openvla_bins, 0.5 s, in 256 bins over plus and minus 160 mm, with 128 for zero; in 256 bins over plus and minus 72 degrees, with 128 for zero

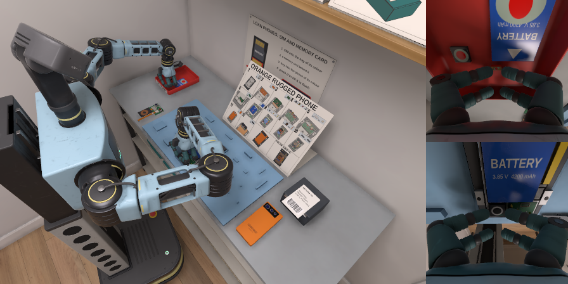R -129 64 1063, -19 72 67, 62 62 -49, 20, tips 19 -18 109, 19 18 109, -19 14 109, -19 -14 109. L -246 -303 1391, -12 68 73, 59 63 -50, 10, tips 19 13 109, 19 -13 109, -19 -13 109, -19 12 109. Base. Camera 900, 1 -63 -78

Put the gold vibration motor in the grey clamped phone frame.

127 124 123 128 128 128 41 128 128 128 128 128 128 128 128 128 128 128 128 128 128 128 128 128 128 23 128 128 128 128 128 128 128 128 128 128 128 128 128 128 128
